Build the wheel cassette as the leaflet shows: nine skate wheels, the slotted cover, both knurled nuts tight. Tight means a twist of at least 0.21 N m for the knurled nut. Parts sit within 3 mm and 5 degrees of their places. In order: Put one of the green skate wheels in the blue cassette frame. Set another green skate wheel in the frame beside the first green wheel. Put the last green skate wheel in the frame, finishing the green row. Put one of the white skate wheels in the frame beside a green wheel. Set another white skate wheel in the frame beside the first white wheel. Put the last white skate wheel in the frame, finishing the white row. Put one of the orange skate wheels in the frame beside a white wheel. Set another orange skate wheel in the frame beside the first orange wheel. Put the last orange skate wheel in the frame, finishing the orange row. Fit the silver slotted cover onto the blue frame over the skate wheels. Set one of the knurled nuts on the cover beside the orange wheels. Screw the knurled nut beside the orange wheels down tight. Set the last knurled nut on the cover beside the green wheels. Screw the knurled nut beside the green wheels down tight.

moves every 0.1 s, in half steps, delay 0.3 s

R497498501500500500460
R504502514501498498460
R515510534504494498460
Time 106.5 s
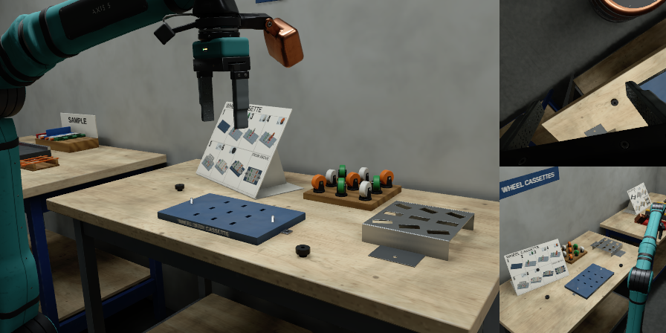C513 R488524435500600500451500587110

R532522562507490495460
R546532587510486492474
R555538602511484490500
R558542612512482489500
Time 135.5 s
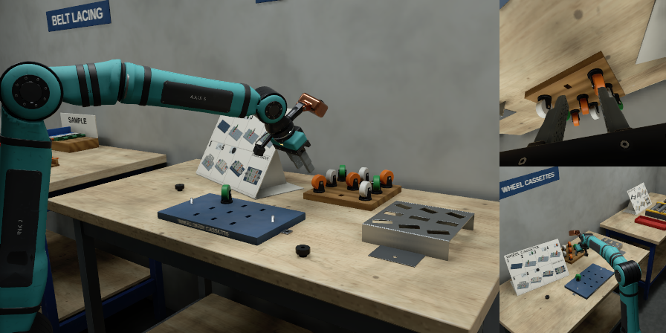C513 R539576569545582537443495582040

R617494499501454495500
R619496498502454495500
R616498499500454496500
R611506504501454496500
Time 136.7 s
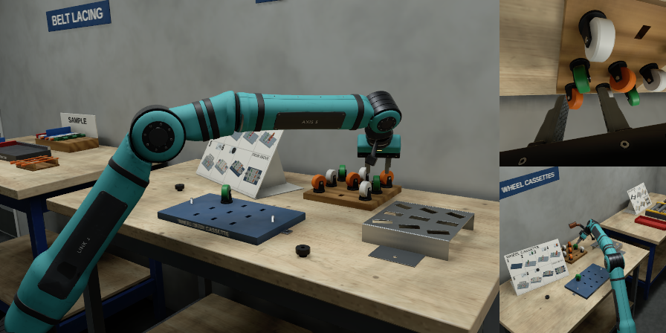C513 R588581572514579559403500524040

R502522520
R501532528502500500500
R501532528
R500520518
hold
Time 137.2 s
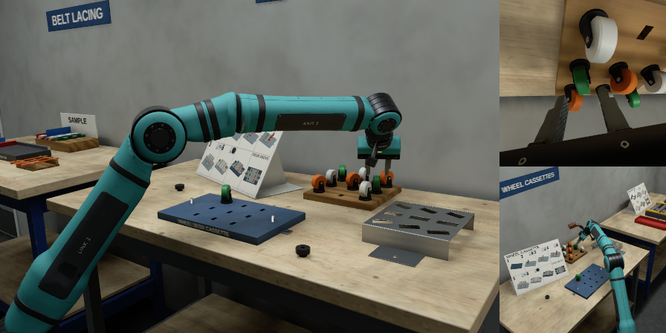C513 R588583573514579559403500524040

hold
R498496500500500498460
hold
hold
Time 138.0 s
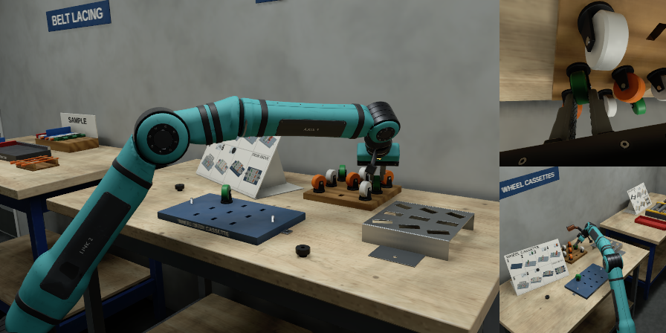C513 R589587577515579560403500524017

hold
R496496502
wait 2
R496472502
R496444500
R488408500
R476392495500500500500
R442400490
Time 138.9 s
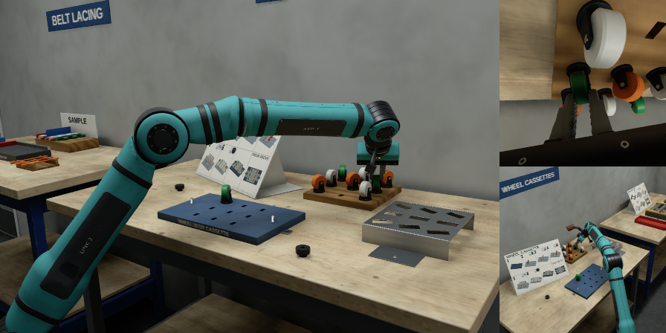C513 R589586577514579560403500524017

R408424486
R380456481
R369478479
R365494476
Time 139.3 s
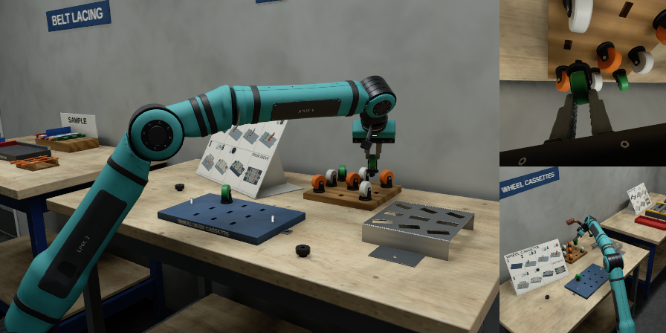C513 R584570576514579560403500524017

R365498477
R363498476
R365498477
R363498477
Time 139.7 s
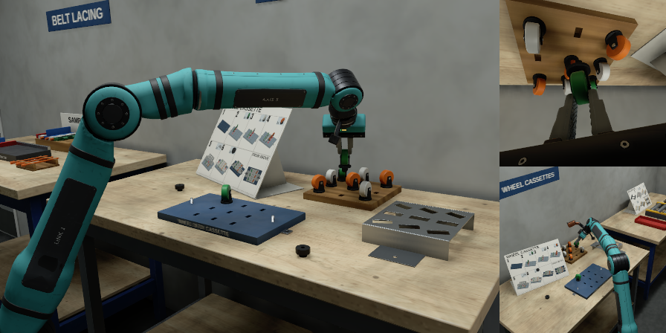C513 R562566572515579560403500524017

R365498476
R363496476
R365496475
R365496475
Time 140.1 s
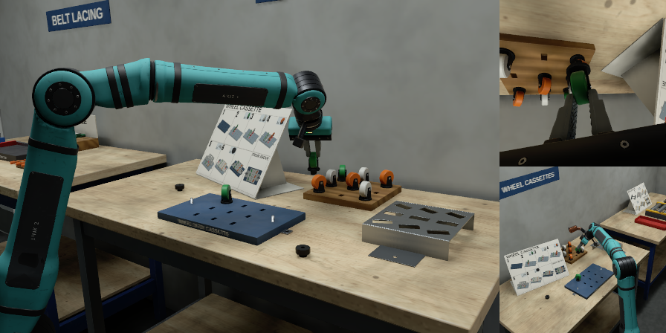C513 R539566568515579560403500524017

R365498475
R365498477
R365498477
R365498477
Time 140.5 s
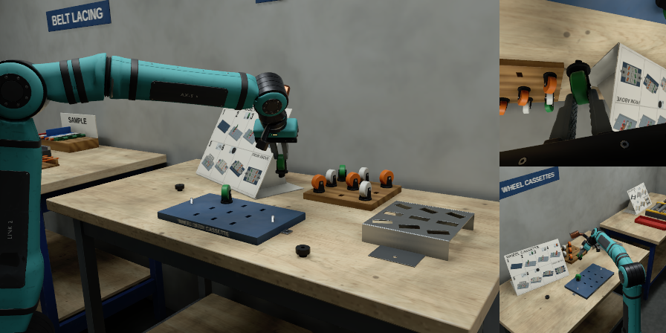C513 R516566564515579560403500524017

R365498477
R365504475
R371514477
R394544481
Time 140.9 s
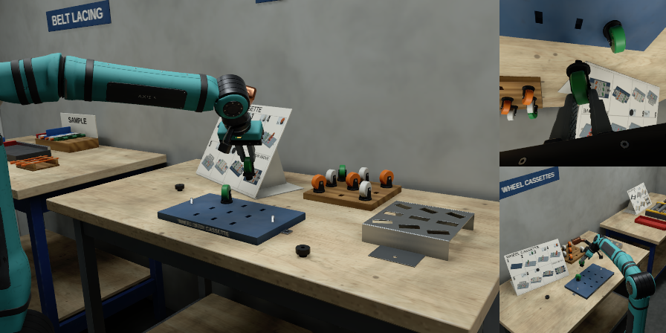C513 R493566560515579560403500524017

R424572486
R458584493
R482572496
R494544498
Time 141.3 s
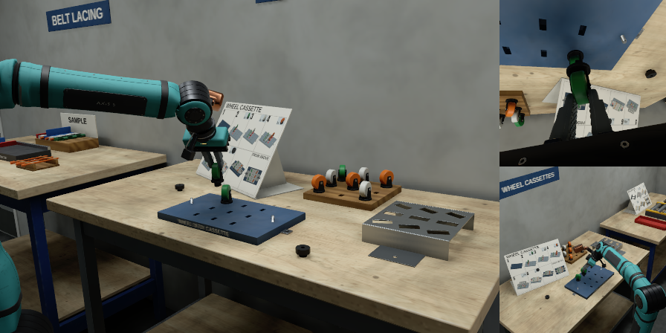C513 R472570557515579560403500524017

hold
hold
hold
hold
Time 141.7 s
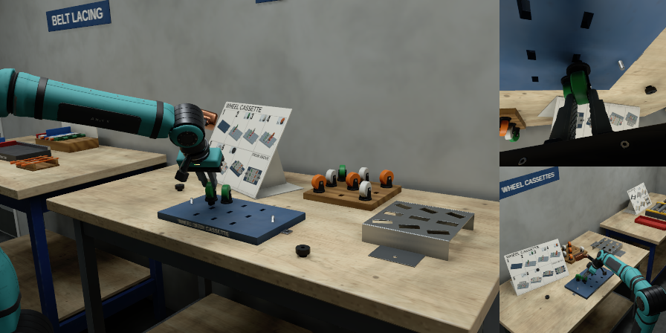C513 R469582556514579560403500524017

hold
hold
R500498498
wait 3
R498500498
R498502498
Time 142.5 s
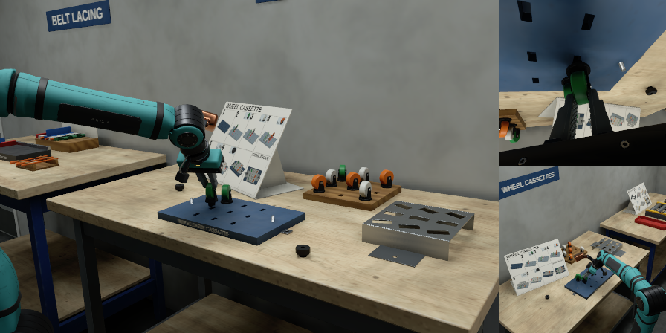C513 R469582556514579560403500524017

R498506500
R498508500
R498510500
R498510500
R498512500
R500512500
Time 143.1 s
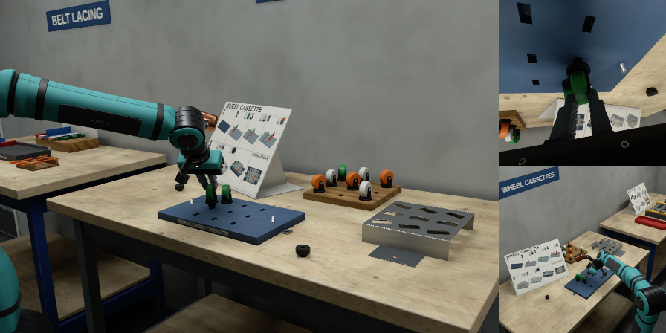C513 R469583556514579560403500524017

R500512498
R500510498
R498508498
hold
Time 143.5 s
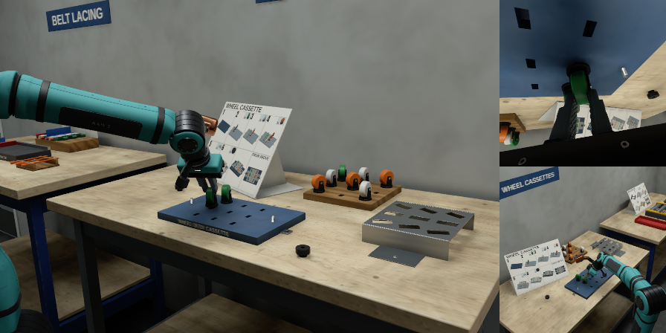C513 R469586556514579560403500524017

hold
R498498500
hold
hold
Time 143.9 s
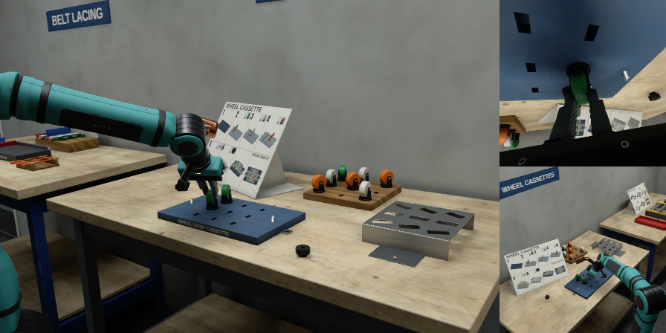C513 R469587556515579560403500524017

hold
R498498498500500500523
hold
hold
